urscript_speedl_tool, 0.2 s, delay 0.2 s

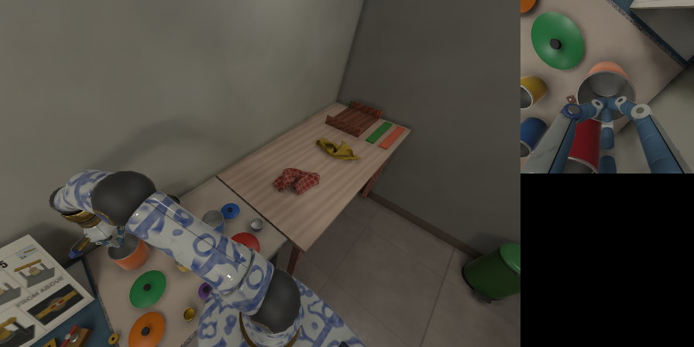R -503 678 330, 1 100 0, -75 1 66, 0, tips 0 -7 147, 6 4 147, -7 4 147. Base. Head -44 45. Camera 812, 0 71 71, 100 0 0

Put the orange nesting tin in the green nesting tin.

speedl(in_tool([-0.006, 0.000, 0.037, 0.00, 0.00, 0.00]), a=5)
rq_move(255)
set_thumb([0.000, 0.000, 0.000])
set_index([0.000, 0.000, 0.000])
set_middle([0.000, 0.000, 0.000])
set_base([0.000, 0.000, 0.00])
set_head([0.00, 0.00])
